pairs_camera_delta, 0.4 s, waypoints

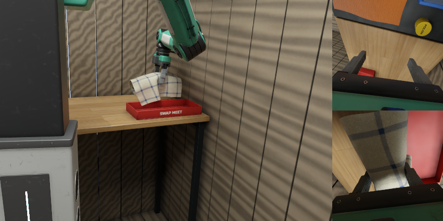R -37 -152 1396, -17 96 22, 41 27 -87, 68. L -501 -160 1198, 29 92 25, -40 -12 91, 95. Base. Camera 373, 5 -96 -28

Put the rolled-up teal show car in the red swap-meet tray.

R: position x=+2 y=+9 z=-3 rotation rx=+0.0 ry=+0.0 rz=-0.1 grip=-18 | L: position x=+0 y=+0 z=+0 rotation rx=-0.1 ry=-0.1 rz=+0.0 | base forward=+0 left=+0 turn_left=+0.0
